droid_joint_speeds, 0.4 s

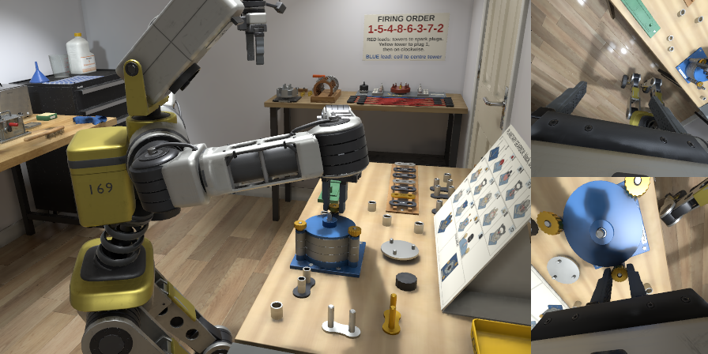R joints 102 21 -98 95 -79 85 -159, 432 -44 922, 0 0 -100, -79 62 0, 26. L joints -10 133 42 84 134 -115 24, 338 340 1229, 0 0 -100, 0 -100 0, 110. Torso joints 343. Base. Camera 54 -972 1366, 21 91 -35, 97 -24 -3

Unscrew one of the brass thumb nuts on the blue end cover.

[0.01, -0.01, 0.00, 0.00, 0.00, 0.01, -0.01, 0.67, 0.01, 0.00, 0.00, 0.00, 0.00, 0.00, 0.00, 0.00, 0.000, 0.000, 0.000, 0.000]
